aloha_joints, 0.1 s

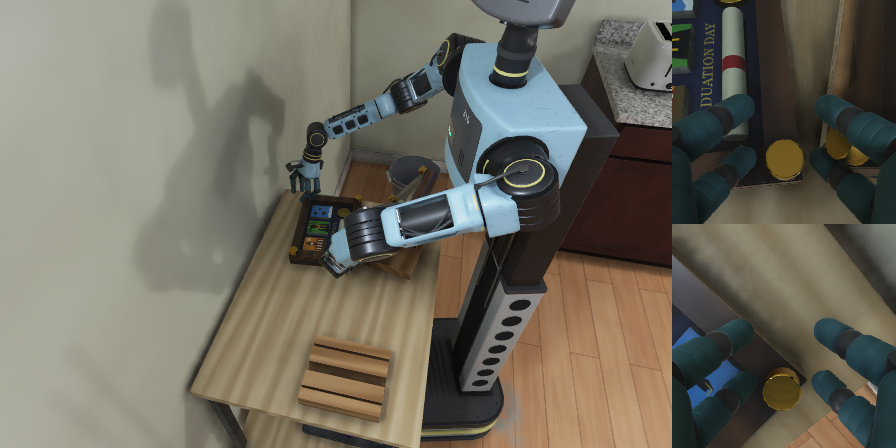R joints 16 42 -31 68 60 -53 56, 495 -361 67, 27 19 -94, 57 -82 0, 34, tips 18 -25 131, 19 25 131, -19 26 131, -19 -26 131. L joints 69 -3 -148 63 -145 -25 -55, 344 -102 72, -19 -73 -66, -97 26 0, 34, tips 19 25 131, 19 -25 131, -19 -26 131, -19 25 131. Torso joints 889. Base. Camera 386 748 1089, 0 -68 -73, -100 2 -2
[1.205, -0.054, -2.577, 1.102, -2.525, -0.441, -0.957, 0.31, 0.019, 0.025, 0.131, 0.019, -0.025, 0.131, -0.019, -0.026, 0.131, -0.019, 0.025, 0.131, 0.284, 0.742, -0.540, 1.188, 1.045, -0.919, 0.972, 0.31, 0.018, -0.025, 0.131, 0.019, 0.025, 0.131, -0.019, 0.026, 0.131, -0.019, -0.026, 0.131, 0.889, 0.000, 0.000, 0.000]

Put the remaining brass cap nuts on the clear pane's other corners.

[1.204, -0.052, -2.574, 1.110, -2.522, -0.435, -0.958, 0.31, 0.019, 0.025, 0.131, 0.019, -0.025, 0.131, -0.019, -0.026, 0.131, -0.019, 0.035, 0.132, 0.276, 0.748, -0.539, 1.207, 1.040, -0.921, 0.986, 0.31, 0.018, -0.025, 0.131, 0.019, 0.026, 0.131, -0.019, 0.025, 0.131, -0.019, -0.026, 0.131, 0.889, 0.000, 0.000, 0.000]
